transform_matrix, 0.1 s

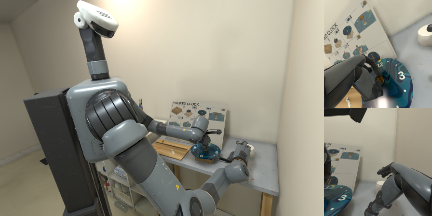R 626 1 77, 29 75 -60, 79 16 59, 96, tips 17 -13 122, 29 104 124, 6 107 125, -18 107 121. L 520 115 70, 0 -1 -100, -51 -86 1, 6, tips 17 -31 108, 25 -62 109, 6 -45 65, -13 -42 59. Base. Camera 105 -595 592, 24 92 -30, 95 -28 -11
right matrix: -0.534 0.794 0.292 0.626 0.644 0.158 0.749 0.001 0.548 0.587 -0.596 0.077; gripper: 0.096; thumb: 0.017 -0.013 0.122; index: 0.029 0.104 0.124; middle: 0.006 0.107 0.125; ring: -0.018 0.107 0.121
left matrix: 0.858 -0.514 0.001 0.520 -0.514 -0.858 -0.009 0.115 0.005 0.007 -1.000 0.070; gripper: 0.006; thumb: 0.017 -0.031 0.108; index: 0.025 -0.062 0.109; middle: 0.006 -0.045 0.065; ring: -0.013 -0.042 0.059
base: 0.000 0.000 0.000

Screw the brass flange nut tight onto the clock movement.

right matrix: -0.534 0.794 0.291 0.626 0.643 0.158 0.750 0.002 0.549 0.588 -0.594 0.077; index: 0.029 0.106 0.124
left matrix: 0.857 -0.515 0.002 0.520 -0.515 -0.857 -0.009 0.115 0.006 0.007 -1.000 0.066; gripper: 0.000; thumb: 0.018 -0.035 0.106; index: 0.025 -0.059 0.107; middle: 0.006 -0.045 0.066; ring: -0.014 -0.042 0.058
